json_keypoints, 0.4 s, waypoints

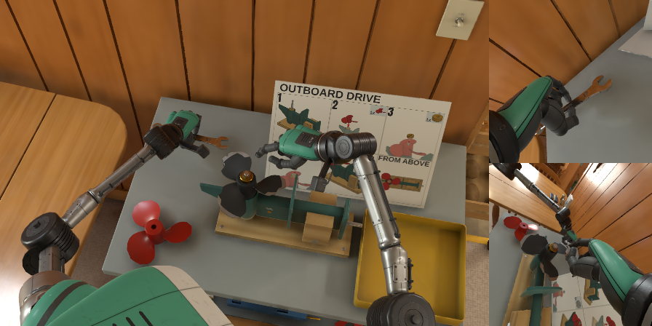R 586 6 271, 2 17 -99, 14 98 17, 0, tips 33 78 95, 29 110 121, 6 40 64, -10 38 59, -22 37 55. L 689 308 52, 20 2 -98, -97 -10 -20, 5, tips 18 -32 107, 18 -60 109, 6 -45 63, -10 -43 57, -22 -42 52. Base. Camera -72 -208 1417, 47 22 -86, 42 -91 -1
{"right": {"points": [583.8, -14.4, 389.1, 584.6, -4.0, 269.2, 587.5, 15.5, 272.5], "thumb": [32.9, 77.7, 94.7], "index": [29.0, 110.2, 121.2], "middle": [5.6, 40.4, 64.0], "ring": [-9.6, 37.6, 58.8], "little": [-21.9, 37.4, 54.6]}, "left": {"points": [665.0, 306.5, 169.0, 677.4, 307.2, 49.0, 701.5, 309.7, 54.1], "thumb": [18.2, -32.3, 106.6], "index": [18.0, -59.6, 108.5], "middle": [6.5, -44.5, 62.8], "ring": [-9.9, -43.2, 56.7], "little": [-22.0, -42.1, 51.6]}, "base": [0.0, 0.0, 0.000]}

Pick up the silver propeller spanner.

{"right": {"points": [583.8, -14.5, 388.9, 584.7, -4.2, 269.0, 587.5, 15.4, 272.3], "thumb": [32.0, 78.5, 94.9], "index": [29.1, 110.2, 121.3], "middle": [5.6, 40.6, 63.4], "ring": [-9.6, 37.7, 58.8], "little": [-21.2, 37.3, 55.0]}, "left": {"points": [649.1, 294.4, 299.0, 663.5, 291.0, 179.4, 683.4, 286.6, 183.7], "thumb": [18.0, -38.8, 103.3], "index": [19.5, -51.5, 103.9], "middle": [6.4, -44.4, 63.5], "ring": [-9.9, -43.3, 56.4], "little": [-21.7, -42.1, 51.6]}}
